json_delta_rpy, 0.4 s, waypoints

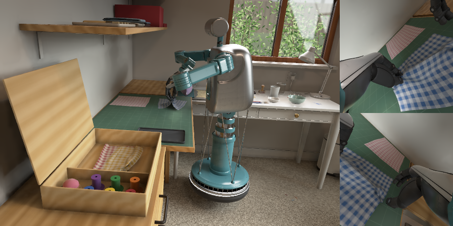R 397 -81 88, 0 0 -100, 100 -9 0, 47, tips 16 16 124, 24 77 125, 6 78 126. L 404 109 61, 3 0 -100, -100 0 -3, 0, tips 15 -37 125, 24 -48 125, 5 -48 126. Base. Camera 315 1783 532, 5 -94 -32, -100 -7 4

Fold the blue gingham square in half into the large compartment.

{"right": {"position": {"x": 0.0, "y": 0.0, "z": 0.1}, "thumb": {"thumb_x": -0.1, "thumb_y": 0.1, "thumb_z": 0.0}, "index": {"index_x": 0.0, "index_y": 0.1, "index_z": 0.0}, "middle": {"middle_x": -0.5, "middle_y": 0.6, "middle_z": 0.2}}, "left": {"position": {"x": 0.5, "y": -0.5, "z": 9.6}, "thumb": {"thumb_x": 2.0, "thumb_y": -19.3, "thumb_z": -6.8}, "index": {"index_x": -2.6, "index_y": 7.2, "index_z": -2.9}, "middle": {"middle_x": -0.1, "middle_y": 8.2, "middle_z": -4.8}}, "base": {"forward": -0.1, "left": 0.0, "turn_left": 0.0}}
